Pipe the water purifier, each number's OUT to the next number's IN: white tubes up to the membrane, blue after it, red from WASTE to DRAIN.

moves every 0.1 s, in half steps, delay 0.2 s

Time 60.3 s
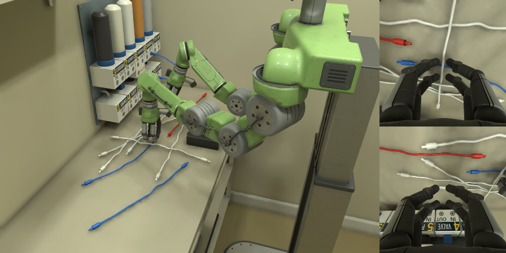C532 R480686601468594510470500404012t518486647i518514647m482514647r482486647e556665557 L464706552500600500478500402011t518513647i518486647m482486647r482514647e515647493

hold
L497520497500498500500
L491542496500496500500
L493544496
L499530498
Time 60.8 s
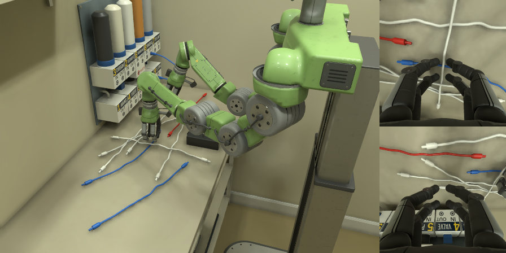C532 R480686601468594510470500404012t518486647i518514647m482514647r482486647e556666557 L464707552500600500479500402011t518513647i518486647m482486647r482514647e514647493

L503514497
R503498497 L503504497
hold
hold
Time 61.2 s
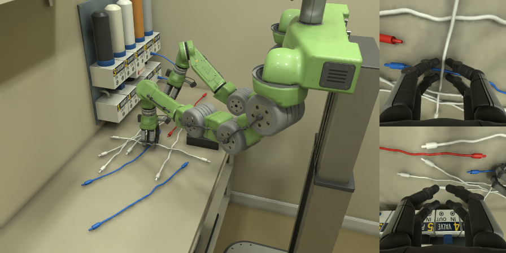C532 R480686601468594510470500404012t518486647i518514647m482514647r482486647e556666557 L463715552500600500480500402011t518513647i518486647m482486647r482513647e514649493

Lt500497500i500503500m500503500r500497500
Lt500495500i500505500m500505500r500495500
Lt500495500i500505500m500505500r500495500
Lt500495500i500505500m500506500r500495500
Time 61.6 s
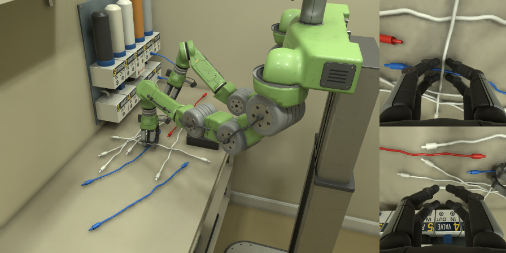C532 R480686601468594510470500404012t518486647i518514647m482514647r482486647e556666557 L463715552500600500480500402006t518511647i518488647m482488647r482511647e514649493

Lt500494500i500506500m500506500r500494500
Lt500493499i500507499m500507499r500493499
Lt500497499i500508499m500508499r500492499
Lt500491496i500511495m500511495r500489495
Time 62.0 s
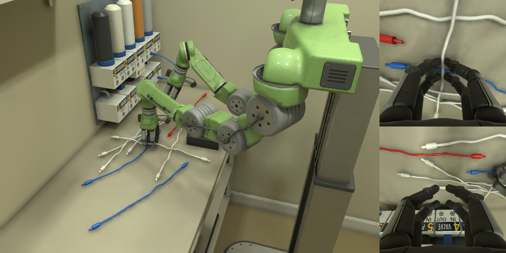C532 R480686601468594510470500404012t518486647i518514647m482514647r482486647e556666557 L463714552500600500480500402002t518509648i518490648m482490648r482510648e514649493

Lt500482491i500523488m500524488r500477488
Lt500474486i500533480m500535479r500466479
L501500496t500473485i500536477m500537477r500464477
L501478490
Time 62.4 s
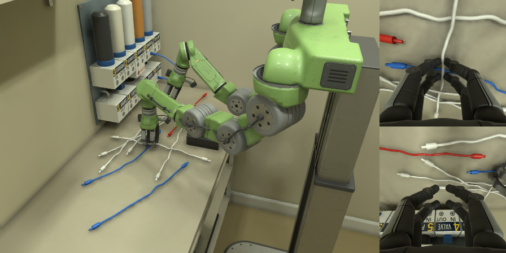C532 R480686601468594510470500404012t518486647i518514647m482514647r482486647e556666557 L463714552500600500480500402001t518508648i518491648m482490648r482509648e514649493

L497454481500498500500
L487446453500492500500
L479454422500484500500
L472460406500476500500
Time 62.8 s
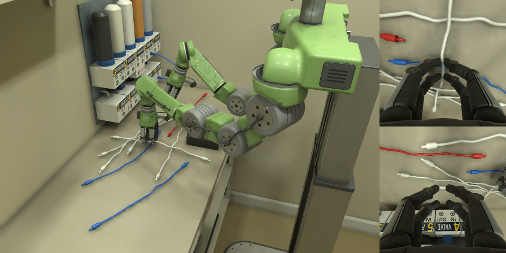C532 R480686601468594510470500404012t518486647i518514647m482514647r482486647e556666557 L461707548500600500482500402001t518507648i518490648m482490648r482509648e514649490

L472460408500470500500
Re498502501 L474448417498464500500e491484461
L477432430499460498500
L479418443498456500500
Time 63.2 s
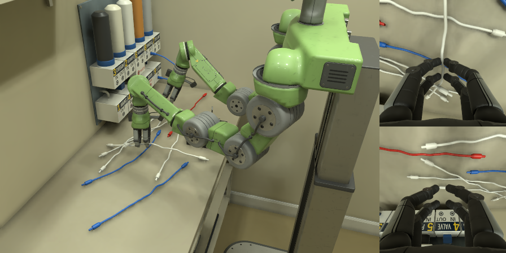C532 R480686600468594510470500404012t518486647i518514647m482514647r482486647e556666557 L456699530500600501503501400001t518507648i518490648m482490648r482509648e514650480

L482412450498454500500
L482410448498450500500
L478418441498446500500
L471440427500438500500
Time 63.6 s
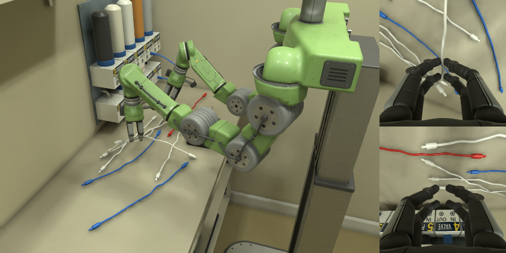C532 R480686601468594510470500404012t518486647i518514647m482514647r482486647e556666557 L452683520500600501530501405001t518507648i518490648m482490648r482509648e512644476

L466466415500434498500
L464498408499438498500
L467526411498446500500
L473556427498458500500
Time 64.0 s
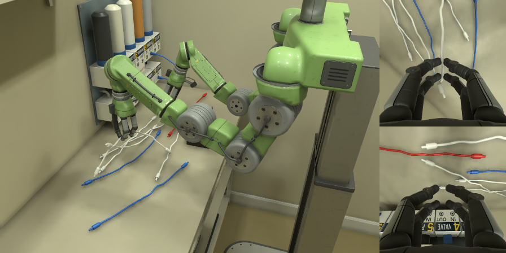C532 R480686600468594510470500404012t518486647i518514647m482514647r482486647e556666557 L444674503500600501572500431001t518507648i518490648m482490648r482509648e508638468

L481578446500472500500
L489594462500486502500
L494600474500494502500
L496604483
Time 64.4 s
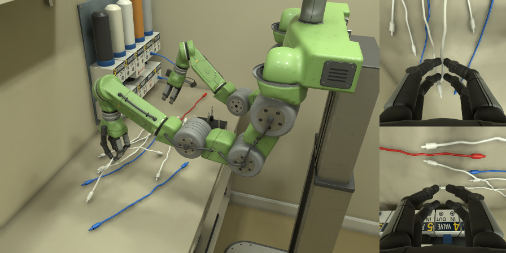C532 R480686600468594510470500404012t518486647i518514647m482514647r482486647e556666557 L440689490500600501586500449001t518507648i518490648m482490648r482509648e507651462

L497602487
L501588490
L501570494
L503540497
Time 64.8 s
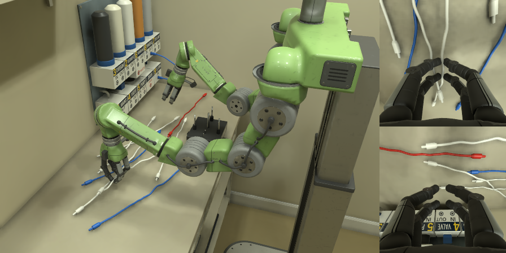C532 R480686600468594510470500404012t518486647i518514647m482514647r482486647e556666557 L439708488501600500586499450001t518507648i518490648m482490648r482509648e508662461

hold
hold
L502504499
L503504497
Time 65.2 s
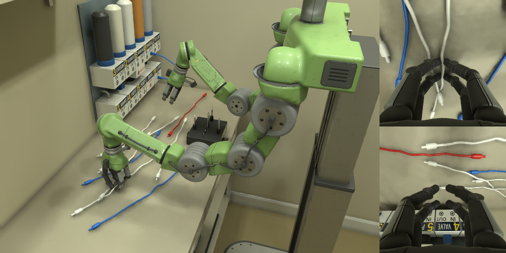C532 R480686600468594510470500404012t518486647i518514647m482514647r482486647e556666557 L439714487499600500586501449001t518507648i518491648m482490648r482509648e510667460

L503502482
L503500466
L504498452
L503500447
